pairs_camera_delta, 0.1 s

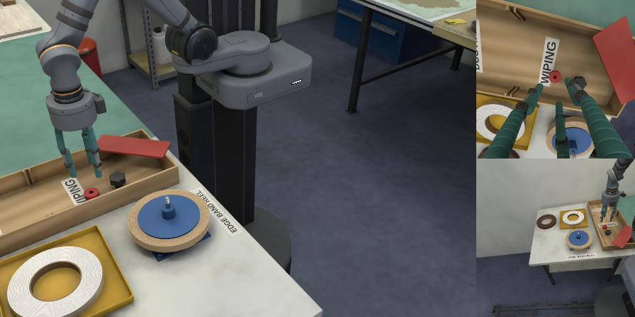R -369 22 1172, 1 80 60, 1 -60 80, 55. Base. Camera 833, 0 -80 -61

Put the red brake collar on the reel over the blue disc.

position x=-8 y=+30 z=+28 rotation rx=-0.1 ry=-0.3 rz=+0.4 | base forward=+0 left=+0 turn_left=+0.0
